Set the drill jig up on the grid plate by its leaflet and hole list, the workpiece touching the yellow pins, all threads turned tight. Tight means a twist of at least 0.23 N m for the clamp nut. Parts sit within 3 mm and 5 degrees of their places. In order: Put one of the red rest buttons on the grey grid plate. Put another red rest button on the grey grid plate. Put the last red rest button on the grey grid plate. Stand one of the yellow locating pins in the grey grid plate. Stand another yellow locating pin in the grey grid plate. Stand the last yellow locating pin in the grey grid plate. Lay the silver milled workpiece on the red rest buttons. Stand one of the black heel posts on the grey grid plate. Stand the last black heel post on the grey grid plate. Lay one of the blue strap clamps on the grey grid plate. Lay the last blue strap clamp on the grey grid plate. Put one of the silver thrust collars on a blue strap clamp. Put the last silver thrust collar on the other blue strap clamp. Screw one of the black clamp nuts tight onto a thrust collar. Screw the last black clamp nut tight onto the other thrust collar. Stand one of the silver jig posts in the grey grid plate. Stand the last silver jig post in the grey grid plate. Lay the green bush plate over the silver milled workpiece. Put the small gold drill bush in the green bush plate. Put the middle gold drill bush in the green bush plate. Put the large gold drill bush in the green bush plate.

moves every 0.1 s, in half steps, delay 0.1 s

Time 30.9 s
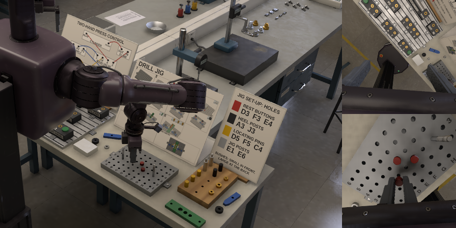C534 R490802622500600500514500401014e531696572 L398703680500600500599500514110e326633656

hold
R501498499
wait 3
R499504499
R500510500
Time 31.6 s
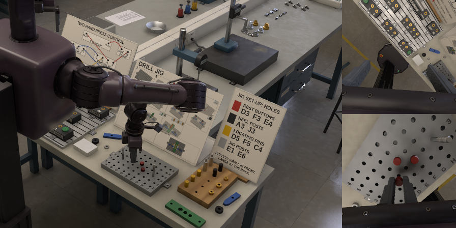C534 R490802622500600500514500401014e531696572 L398703680500600500599500514110e326633656

R500510500
R499508499
R498508496
R500510497
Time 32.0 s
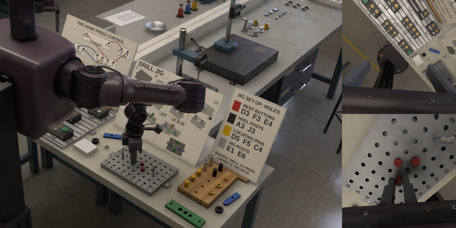C534 R490805622500600500514500401014e531697573 L398703680500600500599500514110e326633656

R500514497
R500516497
R500512497
hold
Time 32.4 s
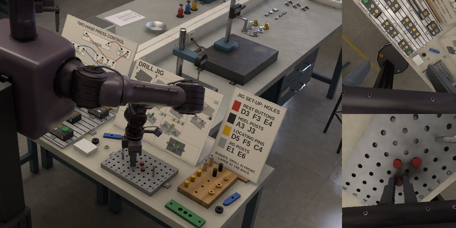C534 R490808622500600500514500401014e530698573 L398703680500600500599500514110e326633656

hold
R500500497500500500511
hold
hold
hold
